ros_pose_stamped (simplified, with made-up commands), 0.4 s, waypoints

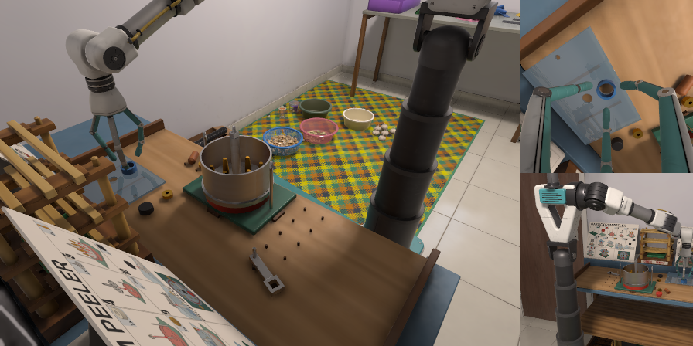R 553 -591 69, 0 0 -100, -51 86 0, 58, tips 0 -35 200, 30 17 200, -30 17 199. Base. Camera 866 172 567, -60 -53 -60, -65 76 -2
pose: {position: {x: 0.5533, y: -0.5909, z: 0.0690}, orientation: {x: 0.262, y: -0.965, z: 0.000, w: 0.001}}
gripper: {position: 0.0575}
thumb: {thumb_x: 0.0000, thumb_y: -0.0353, thumb_z: 0.1999}
index: {index_x: 0.0305, index_y: 0.0173, index_z: 0.1998}
middle: {middle_x: -0.0305, middle_y: 0.0175, middle_z: 0.1994}
base: {forward: 0.0000, left: 0.0000, turn_left: 0.000}

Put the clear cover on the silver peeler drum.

pose: {position: {x: 0.5537, y: -0.5907, z: 0.0402}, orientation: {x: 0.261, y: -0.965, z: 0.002, w: -0.002}}
gripper: {position: 0.0533}
thumb: {thumb_x: 0.0000, thumb_y: -0.0313, thumb_z: 0.1999}
index: {index_x: 0.0275, index_y: 0.0163, index_z: 0.1998}
middle: {middle_x: -0.0285, middle_y: 0.0165, middle_z: 0.1994}
base: {forward: -0.0001, left: 0.0001, turn_left: 0.000}
